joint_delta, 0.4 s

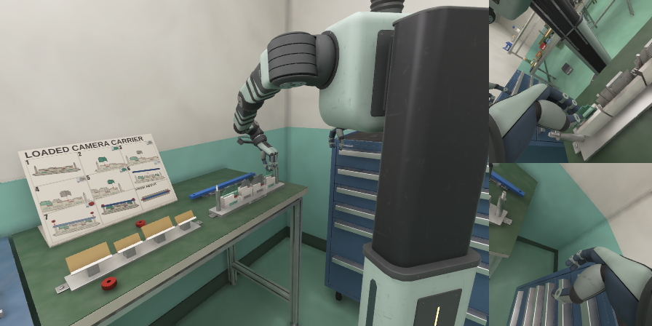R joints 116 30 45 129 53 37 0, 447 -153 181, 0 0 -100, 100 0 0, 46, tips 13 10 105, 20 69 105, 5 68 105, -8 34 56. L joints 81 6 16 30 -51 -85 -98, 501 131 96, -6 -1 -100, 81 59 -5, 1, tips 13 -31 104, 20 -45 105, 5 -46 105, -8 -35 50. Torso joints 816. Base. Camera -467 443 391, 95 -20 -25, -22 -98 -4

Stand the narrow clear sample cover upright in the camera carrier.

Rt500499500i500500500r500500500 L491501495494497510493499t500495499i499503499m500502499r500500500
